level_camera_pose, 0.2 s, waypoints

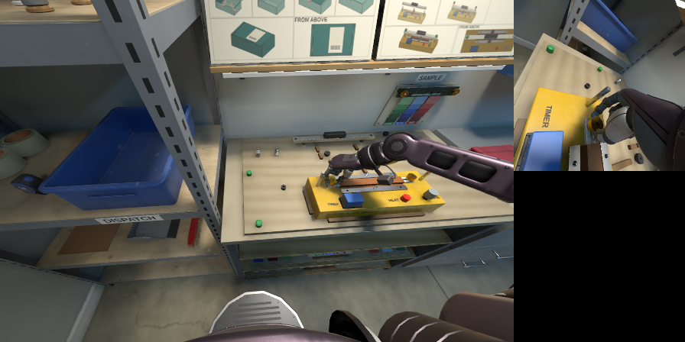R 247 437 341, 1 100 0, -86 0 51, 6, tips 4 28 105, 21 54 106, 5 37 58, -8 34 52, -18 35 47. Base. Camera 543, 0 75 66, 100 0 0
R562609335501600500414500551006t500500500i500500500m500500500r500500500l500500500 B500500500

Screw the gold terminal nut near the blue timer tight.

R562609335500600500414500551000t513510496i493490497m500500499r500500499
